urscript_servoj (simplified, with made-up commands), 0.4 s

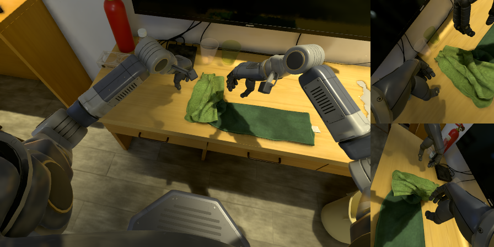R joints 35 58 -68 81 70 -67 -27, 555 -82 593, 3 3 -100, 50 86 4, 31, tips 15 24 124, 21 70 125, 4 70 125, -13 70 122, -28 72 109. L joints 38 51 -69 92 35 -71 21, 564 118 583, 4 1 -100, -94 34 -3, 32, tips 15 -24 124, 21 -71 125, 4 -71 125, -12 -71 122, -28 -73 109. Torso joints 260. Camera 99 13 1104, 49 10 -87, 20 -98 0
right: servoj([0.6192, 1.0139, -1.1846, 1.4138, 1.2219, -1.1764, -0.4680])
right: rq_move(174)
right: set_thumb([0.015, 0.024, 0.124])
right: set_index([0.021, 0.070, 0.125])
right: set_middle([0.004, 0.070, 0.125])
right: set_ring([-0.013, 0.070, 0.122])
right: set_little([-0.028, 0.072, 0.109])
left: servoj([0.6594, 0.8883, -1.2129, 1.6131, 0.6068, -1.2418, 0.3655])
left: rq_move(170)
left: set_thumb([0.015, -0.024, 0.124])
left: set_index([0.021, -0.071, 0.125])
left: set_middle([0.004, -0.071, 0.125])
left: set_ring([-0.012, -0.071, 0.122])
left: set_little([-0.028, -0.073, 0.109])
set_torso([0.260])

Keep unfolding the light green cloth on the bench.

right: servoj([0.4420, 1.0820, -1.1260, 1.1524, 1.3335, -1.1521, -0.6983])
right: set_index([0.021, 0.069, 0.125])
right: set_middle([0.004, 0.069, 0.125])
left: servoj([0.5611, 0.8305, -1.2336, 1.6987, 0.3476, -1.4238, 0.7604])
left: rq_move(165)
left: set_thumb([0.015, -0.023, 0.124])
left: set_ring([-0.012, -0.072, 0.122])
left: set_little([-0.028, -0.074, 0.109])
set_torso([0.259])
